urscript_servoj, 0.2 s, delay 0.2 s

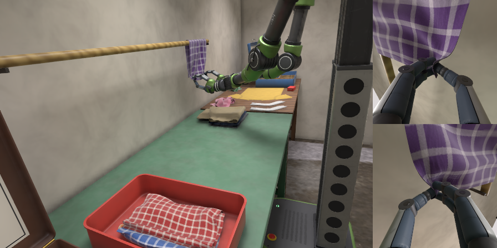R joints 20 3 76 82 -20 -86, 675 -348 302, 90 1 45, -45 -1 90, 0, tips 0 -3 145, 12 4 147, -12 4 147. L joints -46 26 45 -90 -45 104, 669 -142 308, 90 1 44, 44 1 -90, 0, tips 0 5 145, 12 -6 147, -12 -4 147. Torso joints 782. Base. Camera 41 1173 521, 45 -83 -33, -89 -45 -10
servoj([0.3428, 0.0477, 1.3261, 1.4257, -0.3504, -1.5021]) # right
rq_move(255) # right
set_thumb([0.000, -0.003, 0.145]) # right
set_index([0.012, 0.004, 0.147]) # right
set_middle([-0.012, 0.004, 0.147]) # right
servoj([-0.7970, 0.4536, 0.7786, -1.5687, -0.7779, 1.8114]) # left
rq_move(255) # left
set_thumb([0.000, 0.005, 0.145]) # left
set_index([0.012, -0.006, 0.147]) # left
set_middle([-0.012, -0.004, 0.147]) # left
set_torso([0.782])
set_base([0.000, 0.000, 0.0000])

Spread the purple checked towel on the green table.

servoj([0.3617, -0.0304, 1.4790, 1.1956, -0.3909, -1.2672]) # right
set_thumb([0.000, 0.027, 0.123]) # right
set_index([0.012, -0.022, 0.132]) # right
set_middle([-0.012, -0.021, 0.132]) # right
servoj([-0.8274, 0.3625, 0.9755, -1.4270, -0.8153, 1.6459]) # left
set_thumb([0.000, -0.025, 0.125]) # left
set_index([0.012, 0.021, 0.133]) # left
set_middle([-0.012, 0.020, 0.132]) # left
set_base([0.000, 0.000, -0.0002])
